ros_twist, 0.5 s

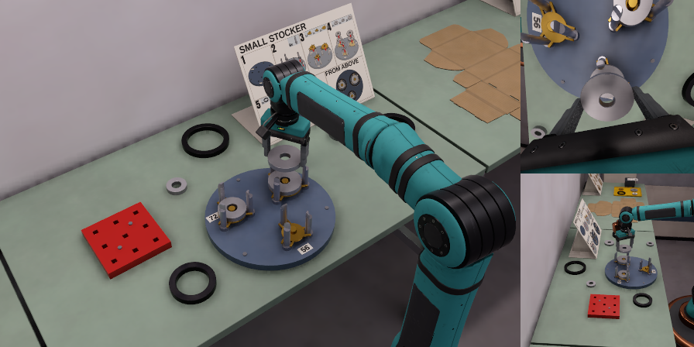R 590 129 939, 0 -1 -100, 63 77 -1, 87. Camera -428 429 1899, 70 -16 -69, -24 -97 -2

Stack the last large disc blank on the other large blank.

twist: {linear: {x: -0.002, y: 0.001, z: -0.009}, angular: {x: 0.00, y: 0.00, z: 0.00}}
gripper: {position: 0.077}
